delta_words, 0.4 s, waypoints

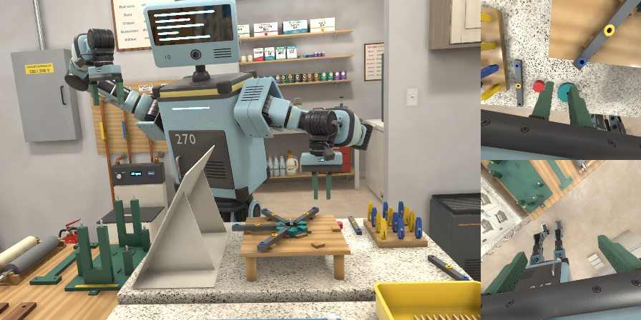R -460 19 1369, 0 100 0, -87 0 49, 110. L 215 318 1086, -1 100 0, -98 -1 19, 24. Base. Camera 1336, -1 18 98, 100 6 0

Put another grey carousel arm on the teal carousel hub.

R right 0 tipaway 0 L right 112 down 78 away 68 ccw 8 tipright 1 B500500500
